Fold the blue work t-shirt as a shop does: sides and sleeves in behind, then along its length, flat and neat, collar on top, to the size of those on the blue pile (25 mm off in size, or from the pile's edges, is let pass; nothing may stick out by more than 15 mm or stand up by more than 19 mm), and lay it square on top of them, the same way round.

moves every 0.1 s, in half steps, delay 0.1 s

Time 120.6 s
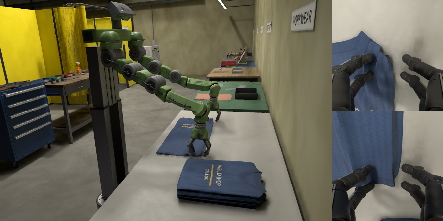C517 R539661568495600501596505472050t518467646i518533647m482534647r482466646e480567604 L582661714494600502596506473051t518534647i518466646m482466646r482533647e512575726

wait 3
L494496501
R493492504 L494494501
R491488504e485530507 L494490501
R491484504e480534511 L492484502
R489480505e486530509 L488480503
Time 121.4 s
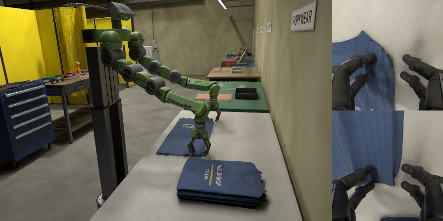C517 R538660568495600501596505472050t518467646i518533647m482533647r482466646e479570605 L582660714494600502596506473051t518534647i518466646m482467646r482533647e512576726

R491474504 L490476502
R489474505 L491476504
R489474505 L491474504
R491472504 L491472504
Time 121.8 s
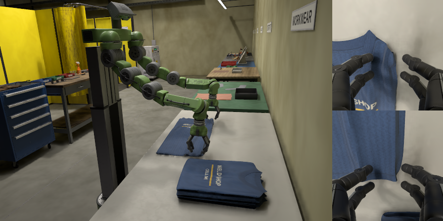C517 R537656568495600501596505472050t518467646i518533647m482533647r482466646e475577607 L581656715494600502596506473051t518533647i518466646m482467646r482533647e509578726

R491472504 L490472502
R491474504 L492474502
R493478504 L492480502
R494484501 L493484504
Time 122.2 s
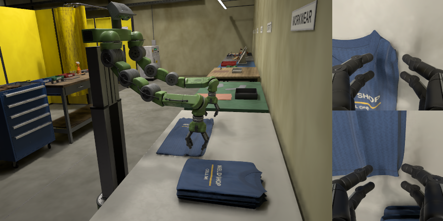C517 R536651569495600501596505472050t518467646i518533647m482533647r482466646e472580608 L579651715495600502596506473051t518533647i518466646m482467646r482533647e506580727

R495488503 L495488503
hold
L498496500
R498496500
